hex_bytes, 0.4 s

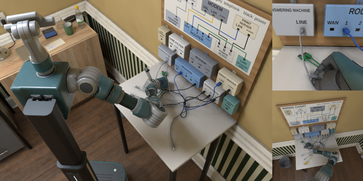R 63 1234 1109, -15 81 56, 94 -5 33, 0, tips 16 37 124, 17 57 125, 7 44 68, -10 41 60, -21 40 55. Base. Camera 1248, -6 76 65, 100 8 0

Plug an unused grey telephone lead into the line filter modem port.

853824796800800800FFF7F07ED8117F281A8168018027CE7F58137D87FD80A7E6800800800
